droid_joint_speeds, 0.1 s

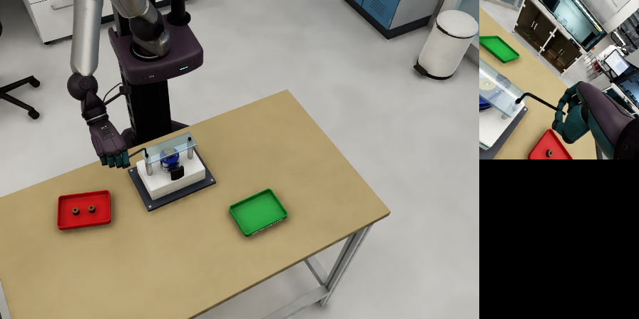R joints 63 27 30 101 47 27 -88, 542 -242 182, 20 -1 -98, 97 17 19, 0, tips 18 37 105, 20 51 107, 7 45 62, -10 43 56, -22 42 51. Torso joints 671. Base. Camera 1347 -325 1255, -52 29 -80, 43 90 5

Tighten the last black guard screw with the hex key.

[0.05, -0.09, 0.04, 0.14, 0.12, -0.21, -0.02, 1.00, 0.000, 0.000, 0.000, 0.000, 0.000, 0.000, 0.000, 0.000, 0.000, 0.000, 0.000, 0.000, 0.000, 0.000, 0.000, 0.000, 0.000, 0.000, 0.00]
